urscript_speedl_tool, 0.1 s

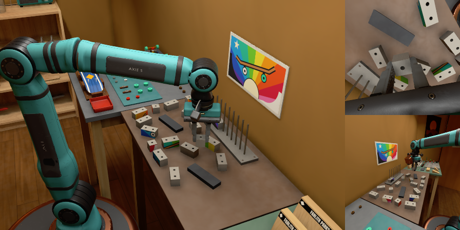R 89 681 942, 0 100 -1, -100 0 8, 29. Camera 801, 0 53 85, 100 0 0

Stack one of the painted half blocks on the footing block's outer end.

speedl(in_tool([-0.231, -0.078, -0.082, 0.01, 0.01, -0.38]), a=5)
rq_move(211)
